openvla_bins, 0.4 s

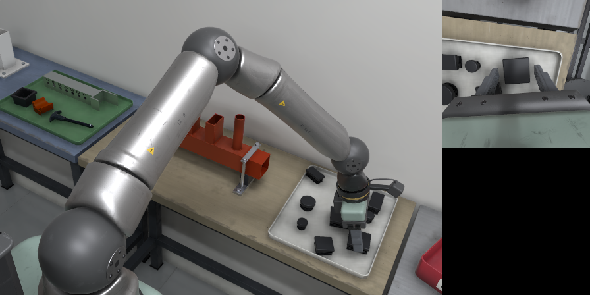R 313 197 1131, 24 81 54, -30 59 -75, 66. Base. Camera 882, 6 -78 -63

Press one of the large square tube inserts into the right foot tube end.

128 129 129 128 128 128 85 128 128 128
